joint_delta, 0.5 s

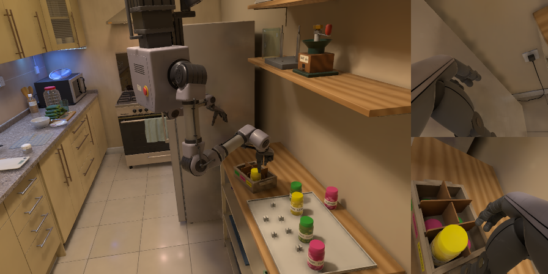R joints -12 9 117 28 -72 -30, 390 -242 995, 0 2 -100, 83 56 1, 65, tips 15 7 124, 24 87 126, 5 87 126, -11 40 66, -27 38 59. L joints 21 19 73 22 -58 -7, 593 425 1005, 0 0 -100, -100 0 0, 96, tips 15 12 123, 26 -105 124, 5 -106 125, -16 -106 122, -40 -102 103. Torso joints 675. Base. Camera -487 -1196 1699, 47 80 -38, 85 -53 -6

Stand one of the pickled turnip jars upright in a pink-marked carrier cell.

R516545460413570720501t500500500i500500500m500500500r500500499l500500500 B500500500
